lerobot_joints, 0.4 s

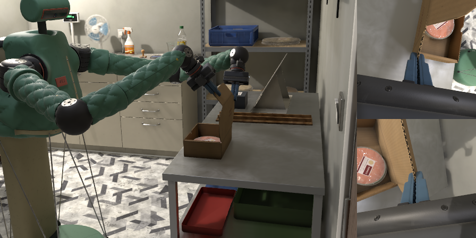R joints 81 39 -70 105 60 -74 -31, 887 -78 259, 60 26 -76, 78 1 62, 2. L joints 72 36 -57 82 99 -86 -47, 914 144 188, -2 -58 -82, -100 -1 3, 2. Torso joints 645. Base. Camera 1243 -1705 666, -29 91 -29, 95 29 -4
{"right_j1.pos": 81.4, "right_j2.pos": 38.6, "right_j3.pos": -69.9, "right_j4.pos": 105.1, "right_j5.pos": 60.1, "right_j6.pos": -74.4, "right_j7.pos": -30.9, "right_grip.pos": 2, "left_j1.pos": 71.6, "left_j2.pos": 35.7, "left_j3.pos": -57.1, "left_j4.pos": 81.7, "left_j5.pos": 98.5, "left_j6.pos": -85.9, "left_j7.pos": -47.0, "left_grip.pos": 2, "t1.pos": 644.8, "forward.pos": 0.0, "left.pos": 0.0, "turn_left.pos": 0.0}

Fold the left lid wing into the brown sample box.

{"right_j1.pos": 76.7, "right_j2.pos": 41.6, "right_j3.pos": -71.0, "right_j4.pos": 112.9, "right_j5.pos": 39.0, "right_j6.pos": -66.1, "right_j7.pos": -25.0, "right_grip.pos": 0, "left_j1.pos": 71.7, "left_j2.pos": 35.6, "left_j3.pos": -57.1, "left_j4.pos": 81.4, "left_j5.pos": 98.9, "left_j6.pos": -86.3, "left_j7.pos": -46.8, "left_grip.pos": 0, "t1.pos": 644.9, "forward.pos": 0.0, "left.pos": 0.0, "turn_left.pos": 0.0}
